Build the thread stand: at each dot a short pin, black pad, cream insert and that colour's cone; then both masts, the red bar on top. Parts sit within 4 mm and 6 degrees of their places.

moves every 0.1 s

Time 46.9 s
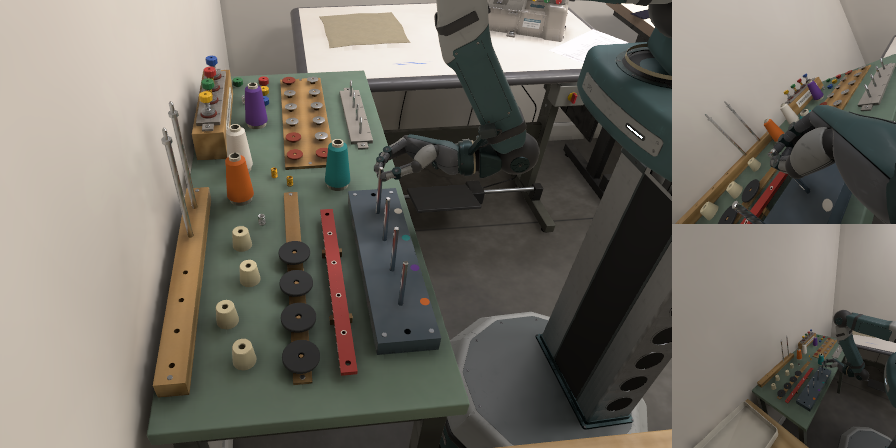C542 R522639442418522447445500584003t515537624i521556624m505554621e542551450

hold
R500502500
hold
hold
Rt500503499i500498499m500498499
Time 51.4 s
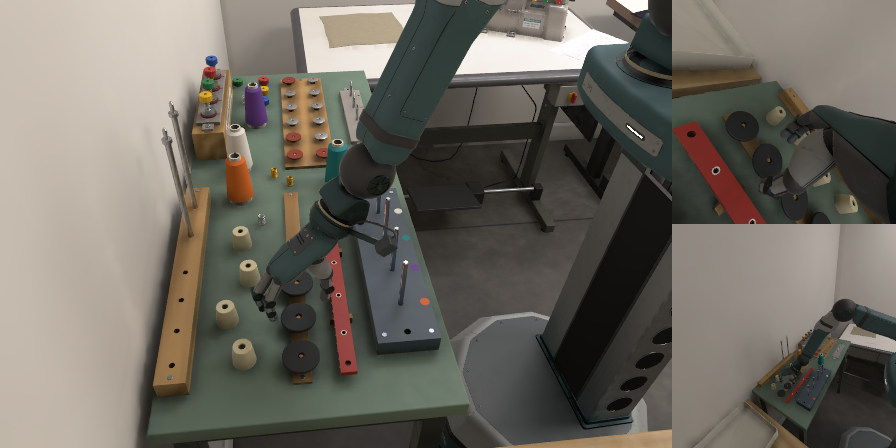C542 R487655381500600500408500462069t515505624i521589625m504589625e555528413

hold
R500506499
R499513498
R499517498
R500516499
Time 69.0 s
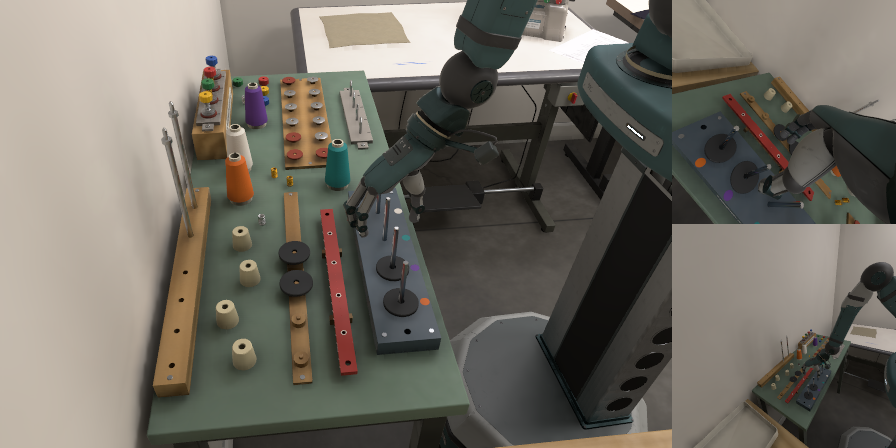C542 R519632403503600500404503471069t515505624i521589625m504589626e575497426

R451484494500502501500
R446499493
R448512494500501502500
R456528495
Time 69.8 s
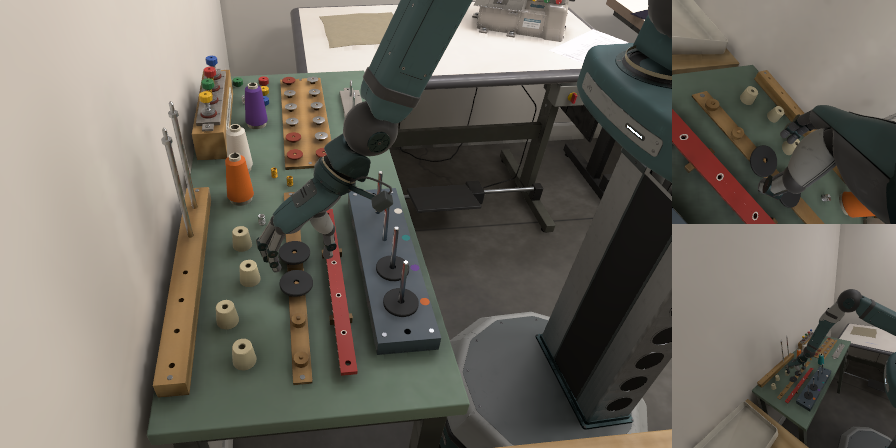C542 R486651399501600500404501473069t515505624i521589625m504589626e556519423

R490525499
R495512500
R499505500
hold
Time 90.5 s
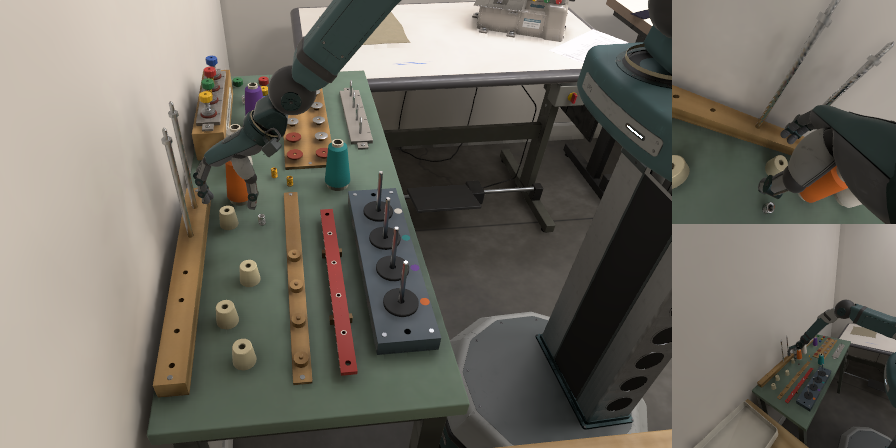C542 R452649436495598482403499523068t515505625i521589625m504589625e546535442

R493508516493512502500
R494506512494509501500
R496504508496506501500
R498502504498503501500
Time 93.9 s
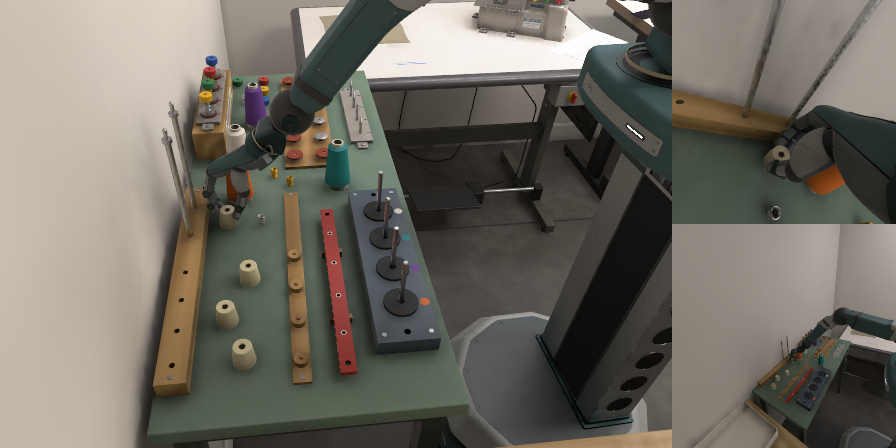C542 R450659441491597476406500535021t515529625i522565624m504566623e543545445

R511476492500499500500
R522475484500498499500
R532476477500496499500
R539479471500495499500
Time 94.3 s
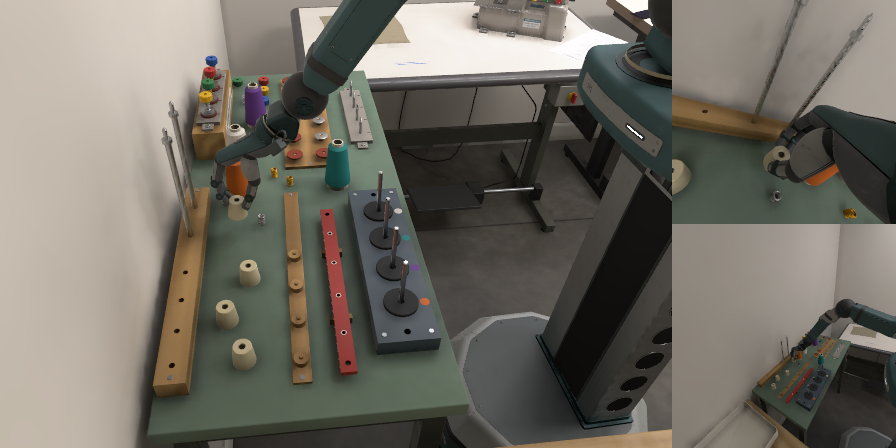C542 R458649435492597475405500532021t515529625i522565624m504566623e547532443

R543481469500495499500
R544481467500494499500
R544482467500494499500
R544482467500493498500
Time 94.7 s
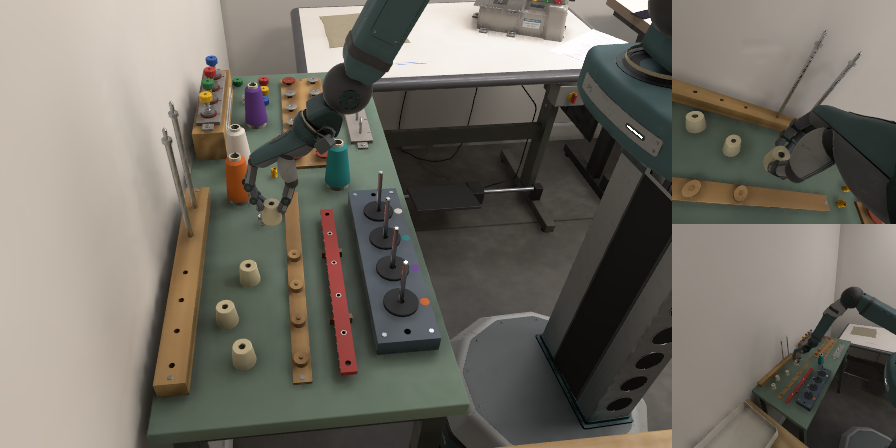C542 R475642423494597475403500524021t515529625i522565624m504566623e555517437

R544482467500493498500
R544481466500493499500
R544482466500492499500
R544482466500492499500
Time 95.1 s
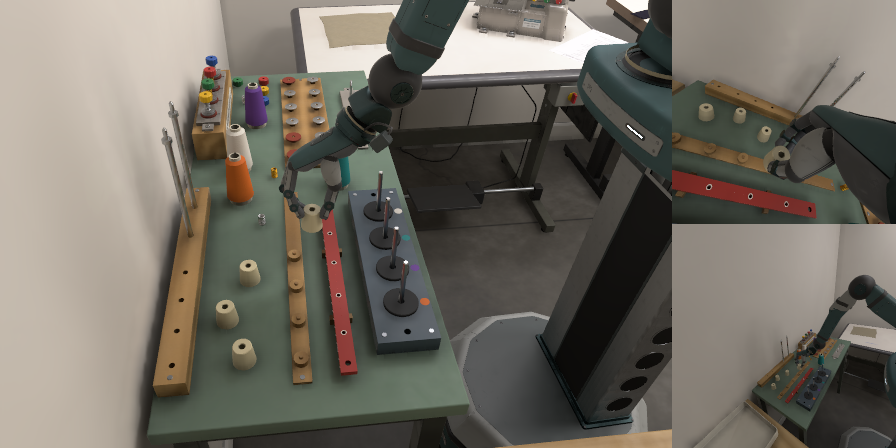C542 R493634410498597475401501514021t515529625i522565624m504566623e564506431

R544482466500491499500
R544481466500491499500
R545481466500490498500
R544483466500490498500
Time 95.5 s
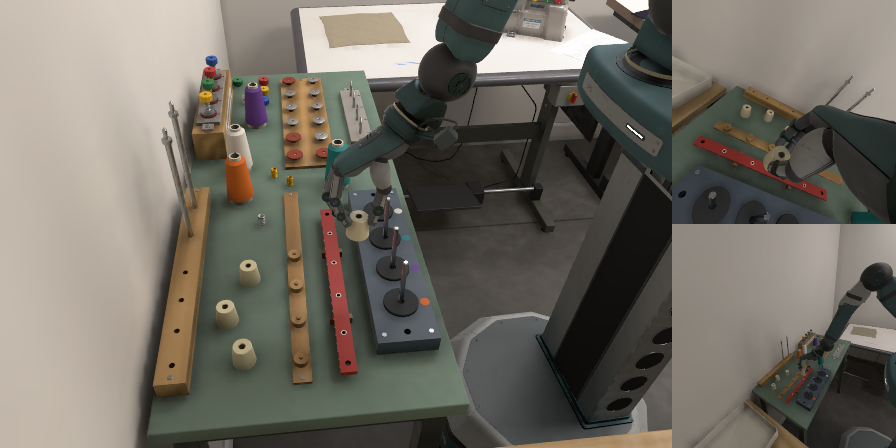C542 R512626398502597475400502501021t515529625i522565624m504566623e576496426

R541489468500490499500
R536496472500491499500
R523506481500494499500
R511513489
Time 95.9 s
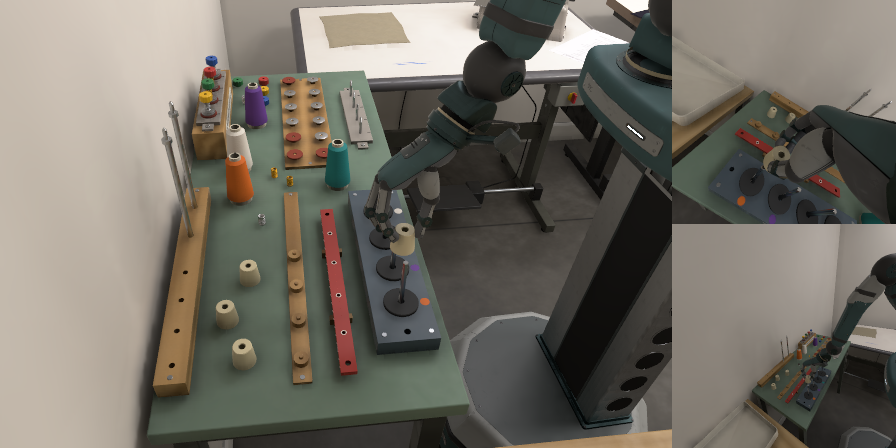C542 R526624388506597475401503489021t515529625i522565624m504566623e583493422

R504512495
hold
R501500499500500500500
hold
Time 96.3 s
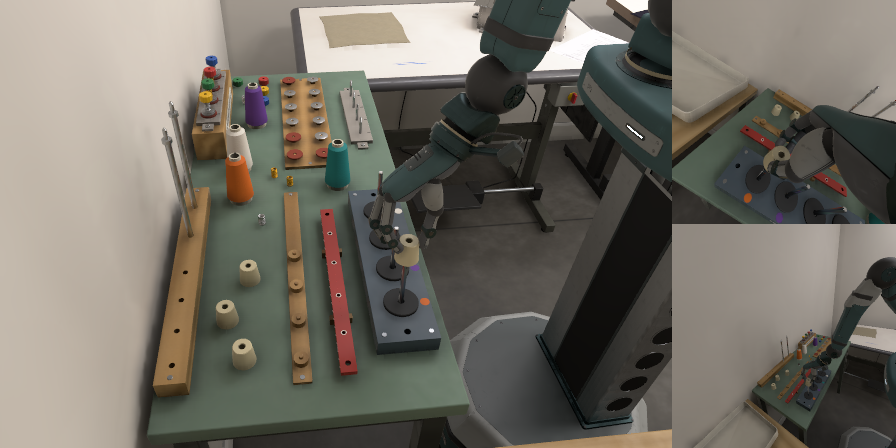C542 R527627386506597475401504488021t515529625i522565624m504566623e581494421

hold
R499500500
hold
R499500500
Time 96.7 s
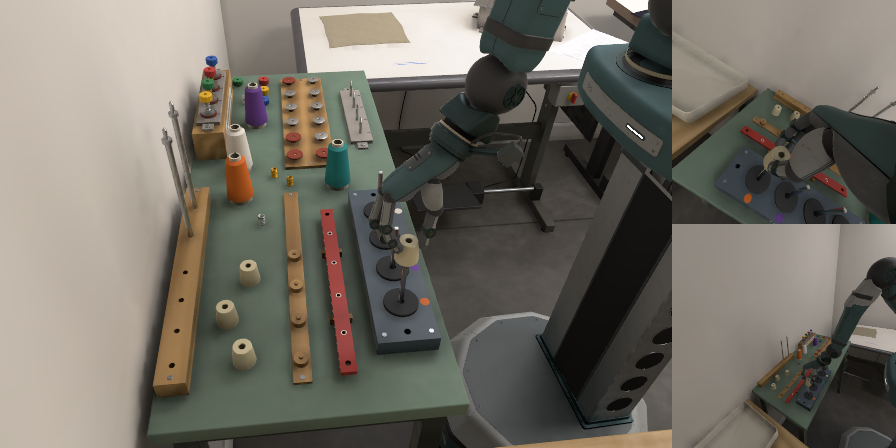C542 R527627386506597475401504488021t515529625i522565624m504566623e581495421

hold
hold
hold
R500502500500501499500
R500504500500501498500
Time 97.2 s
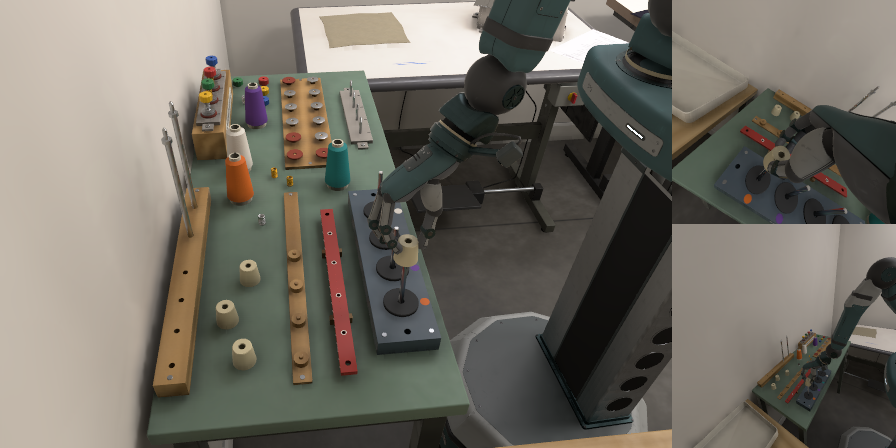C542 R526628386507597475401504489021t515529625i522565624m504566623e580495421

R500507500
R500510500
R500517500
R500523500
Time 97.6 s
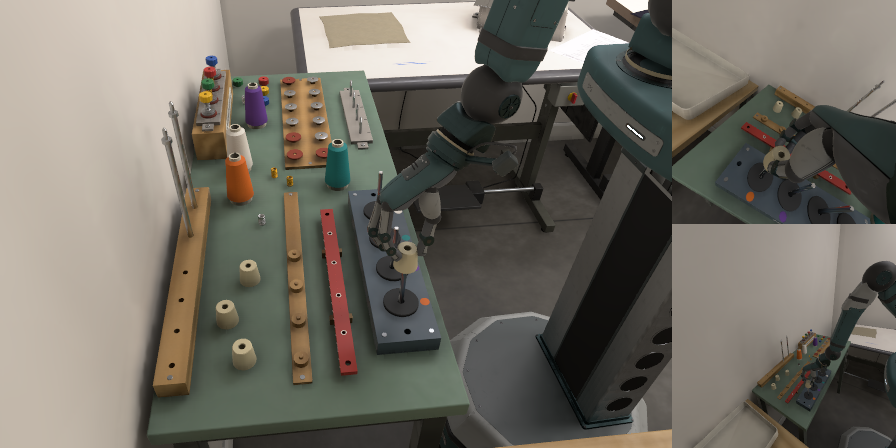C542 R526632386508597475401505489021t515529625i522565624m504566623e577498419

R500528500
R500530500
R500531501
R500529501
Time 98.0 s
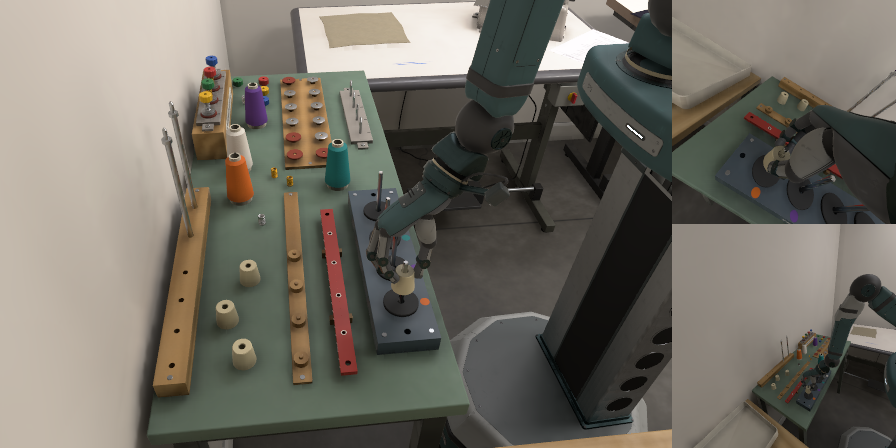C542 R526644386508597475401505489021t514529625i522565624m504566623e569507415

R500523501
R500515500
R500507500
hold
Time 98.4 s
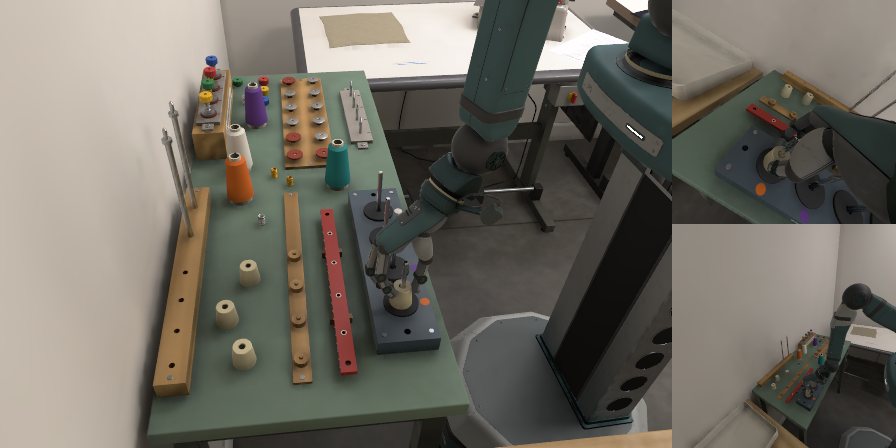C542 R526651386508597475401505489021t514529625i522565624m504566623e564513413

hold
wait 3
R501500501
hold
hold
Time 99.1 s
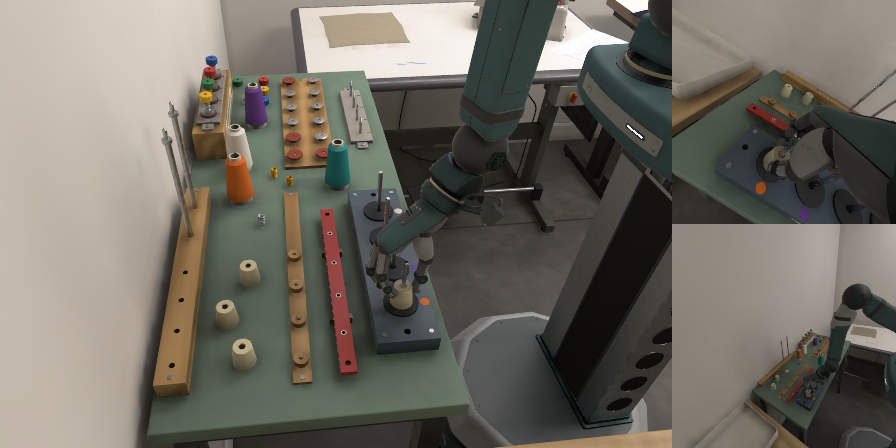C542 R527651386508597475401505489021t514529625i522565624m504566623e564513413

hold
Rt500506499i500497499m500497499
Rt501500500i500499500m500499500
Rt500498500i500502500m500502500
Rt500496500i500505500m500504500
Rt500487499i500512501m500512501
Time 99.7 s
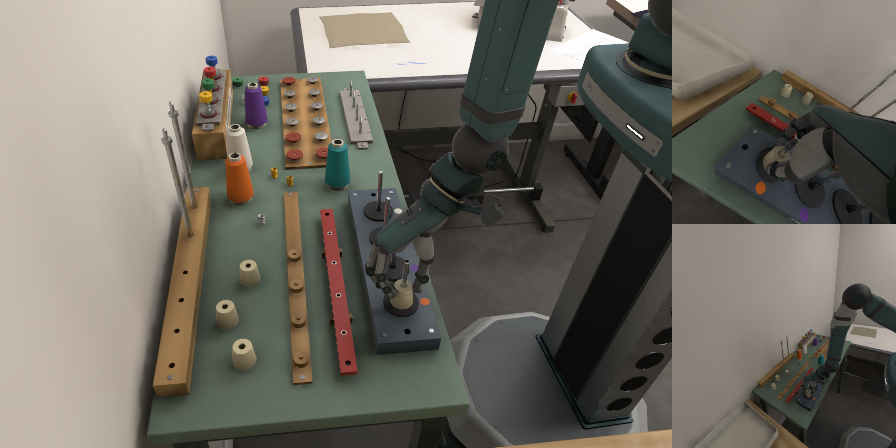C542 R527651386508597475401505489026t515527625i522567624m503568623e564513413

Ri499511501m500512502
Rt500492500i499506501m501506502
Rt500498500m501500501
hold
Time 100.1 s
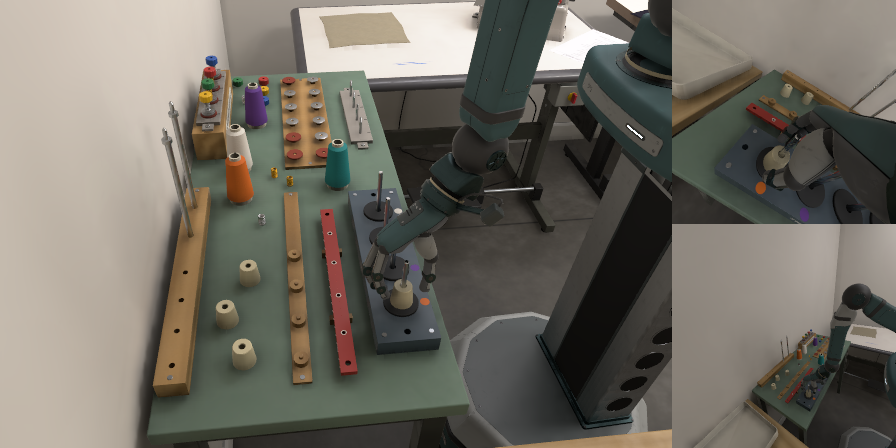C542 R527651386508597475401505489046t515516625i522577625m504577625e564513413

Rm500499500
hold
Ri500501500
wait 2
R500491500t500499500i500502500m500503500
R500482500
R500473500m500502500
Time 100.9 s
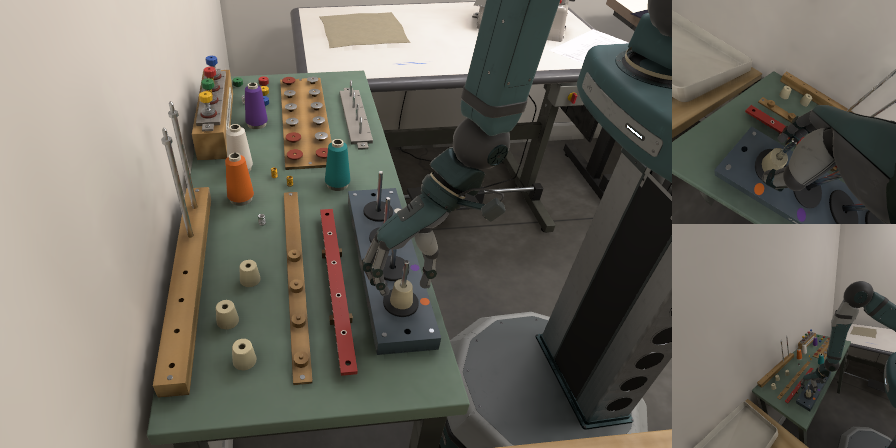C542 R527648386508597475401505489048t515515625i522578625m504579625e566510414

R500468500
R495466498
R487467495501498501500
R472473489503496501500
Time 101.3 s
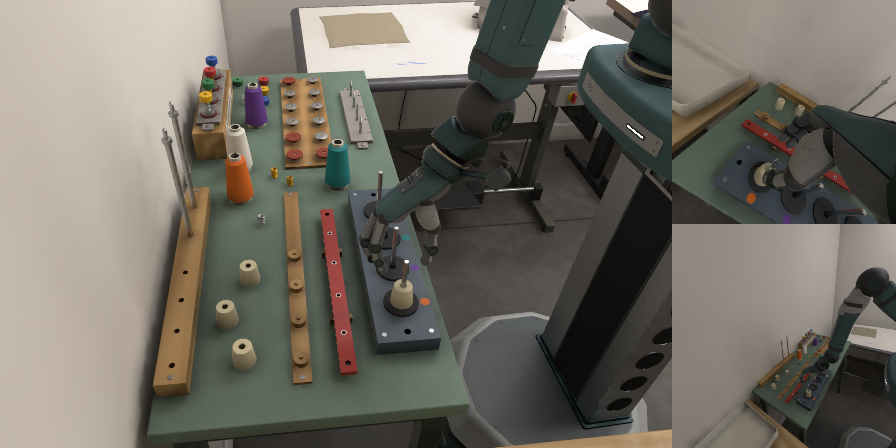C542 R524635385507597476401505488049t515515625i522579625m504579625e575500418

R460480484504495502500
R452487482505494502500
R449491481505493503500
R448495481505493503500
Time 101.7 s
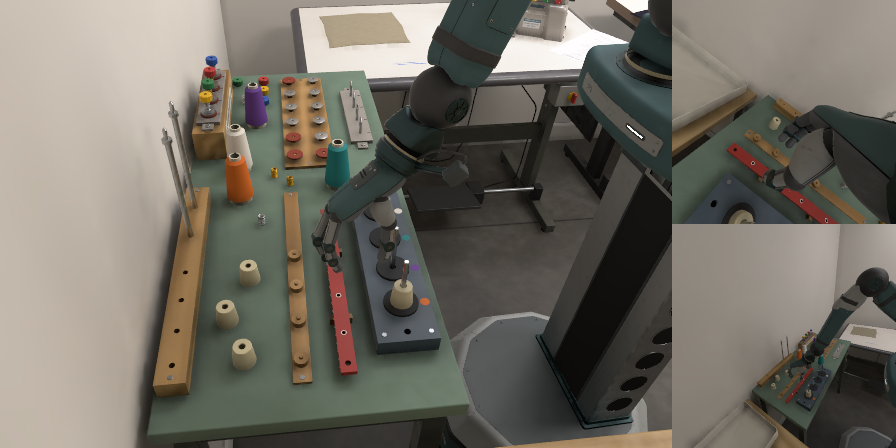C542 R506628379507598483402503480049t515515625i522579625m504579625e573502417

R448500481505493503500
R449509482505493503500
R452519483505492504500
R457529484505492504500
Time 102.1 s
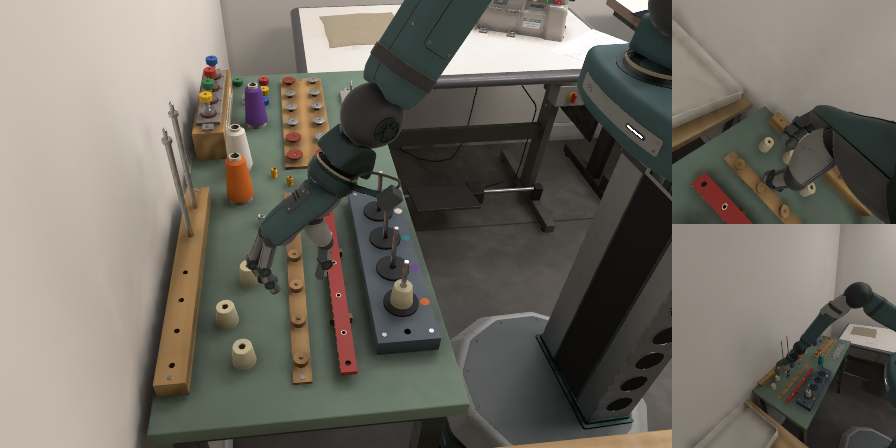C542 R485632371505599491405502470049t515515625i522579625m504579625e563514413

R461535486505493503500
R466538488504493503500
R471537490504494503500
R479530493503495503500
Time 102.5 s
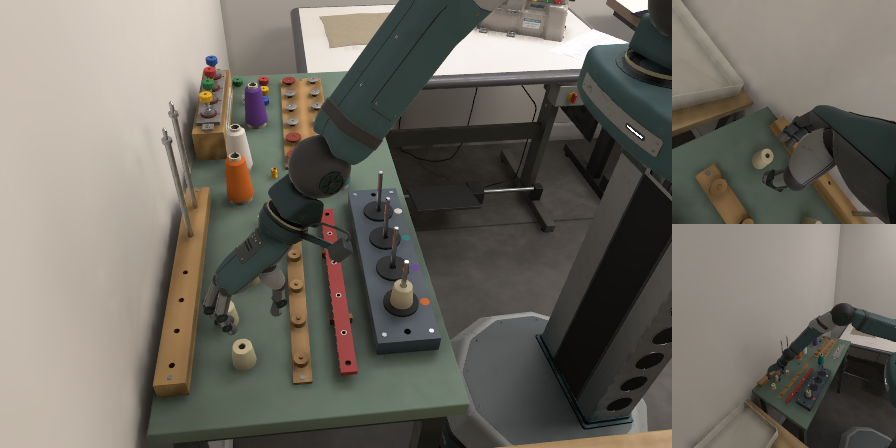C542 R471646366502600498408501461049t515515625i522579625m504579625e554534409

R486520495502497502500
R494510498
hold
R500500500500500501500
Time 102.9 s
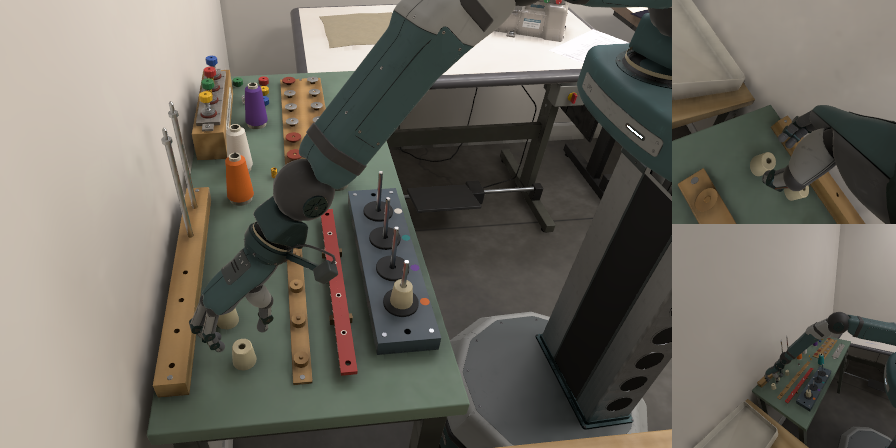C542 R467651365501600500409501458049t515515625i522579625m504579625e552541408

R500500500
R500501500
R500506500
R500511500500500500500
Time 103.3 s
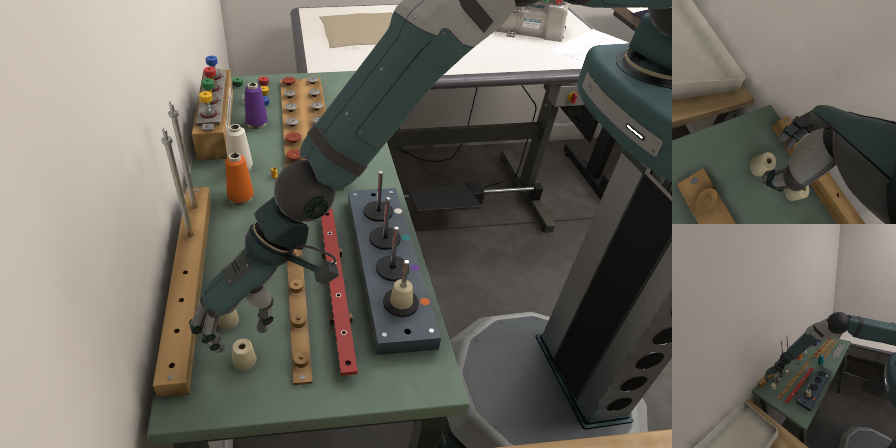C542 R467652365500600500409500458049t515515625i522579625m504579625e552541408

R501515500
R500516500
R500515500
R500513500
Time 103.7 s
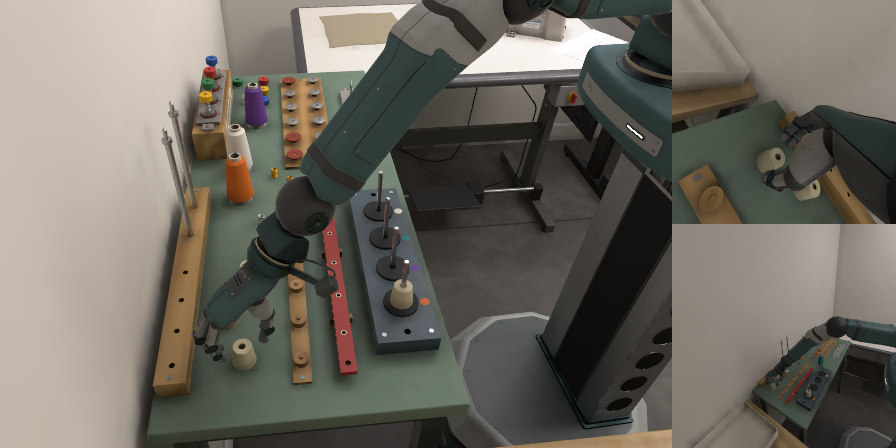C542 R467659364500600500409500458049t515515625i522579625m504579625e551546408

R500507500
hold
hold
Rt502508500i500495500m500495500
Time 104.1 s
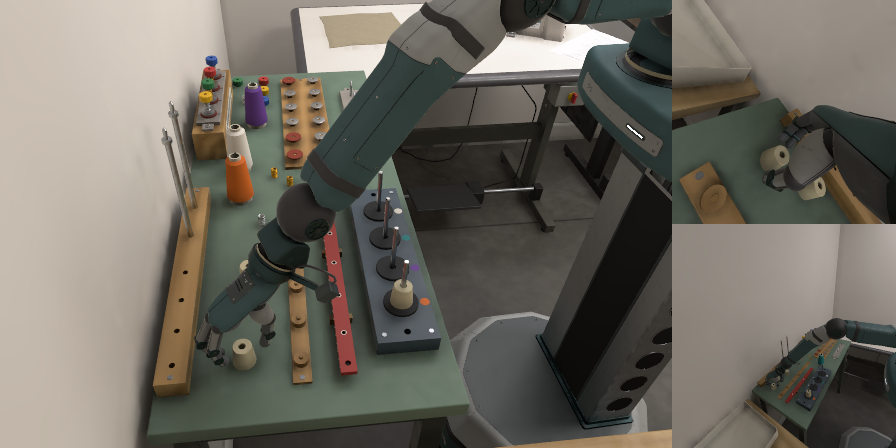C542 R467660364500600500409500458049t515515625i522579625m504579625e550548408

Rt500506501i501497501m499497501
Rt501510500i501493499m499493498
Rt501510499i501493499m500493498
Rt501511499i500493499m500493498
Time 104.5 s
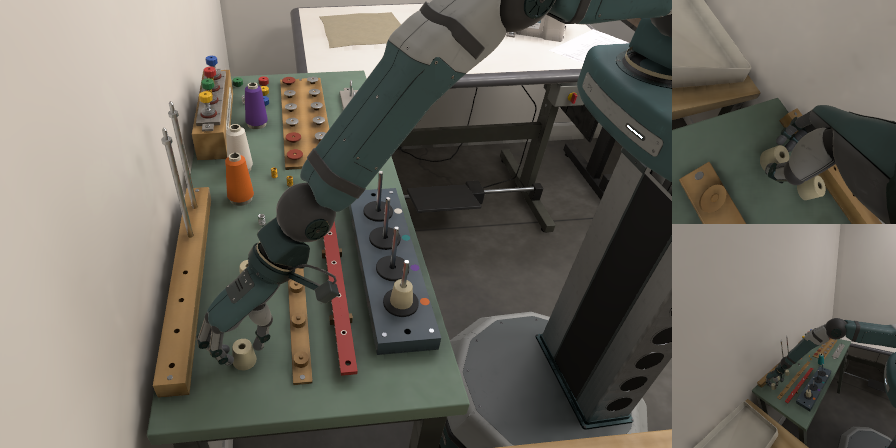C542 R467660364500600500409500458028t516527624i523570625m504571624e550548408

Rt501510499i500494499m500494499
Rt501509499i500494499m500495499
Rt501511498i500494499m501494499
Rt500511498i499494499
Rt498511497i499494498
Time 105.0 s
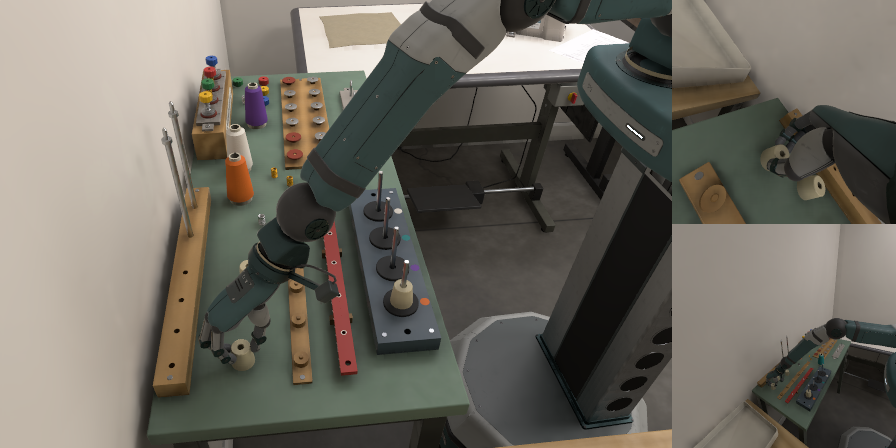C542 R467660364500600500409500458021t517532625i523567625m504568624e550548408

Rt498511497m500495498
hold
R500499500
R501492501
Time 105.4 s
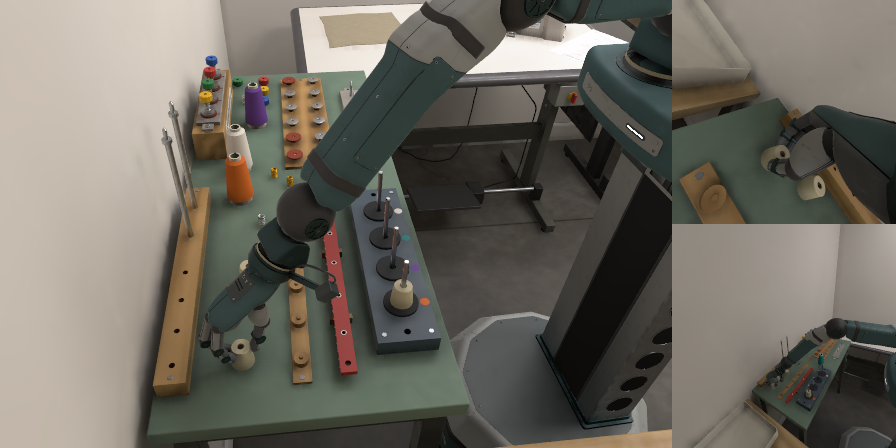C542 R467660364500600500409500458021t516532625i523567624m503568624e550548408

R503483502
R511475508
R521472514
R531472521500501500500
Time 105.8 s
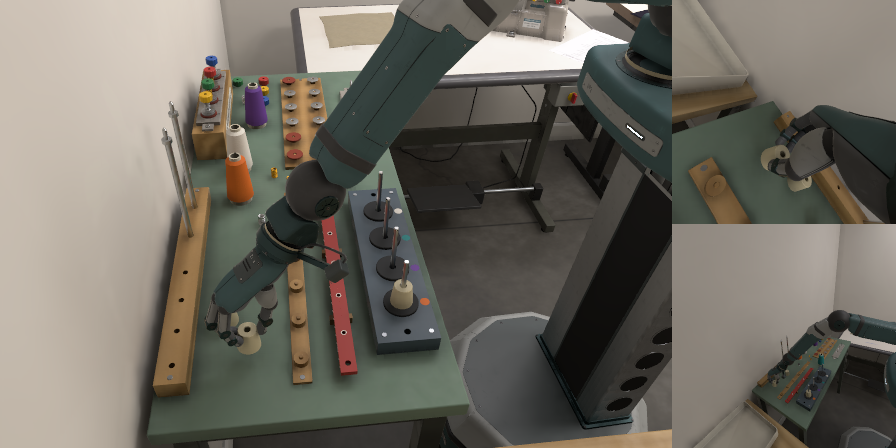C542 R471651367500600500409500458021t515532625i523567624m503568624e553536409

R538474526
R542475529500502499500
R544476530
R544476530500502499500
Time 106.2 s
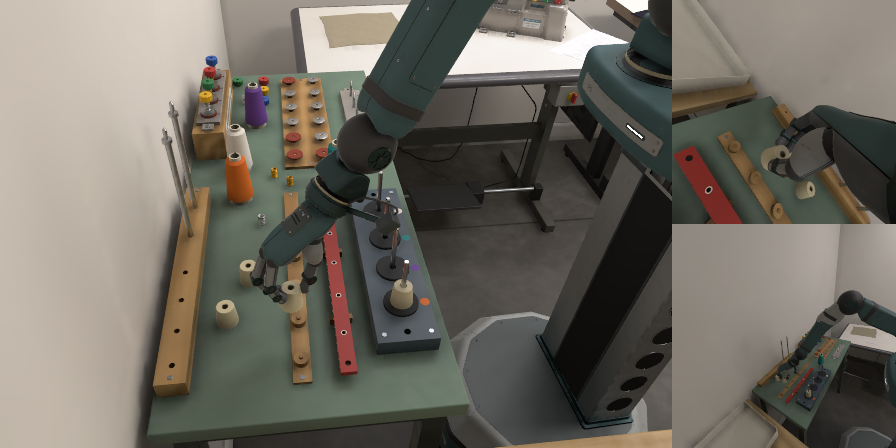C542 R488641379499600500408499460021t515532625i523567624m503568624e560517414

R544476531501502499500
R543476531501502499500
R543476530501502499500
R543476530500503499500
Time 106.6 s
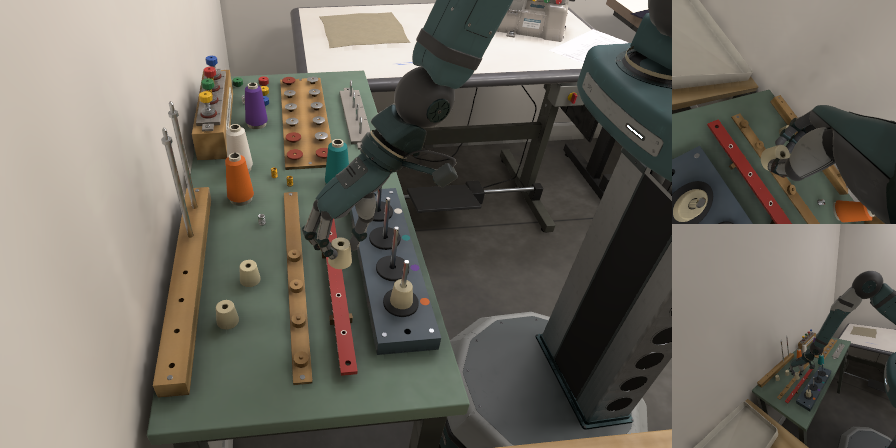C542 R506631391499600500407499463021t515532625i523567624m503568624e571502421

R543477530500503499500
R541483529501503499500
R536491525501502499500
R523503517
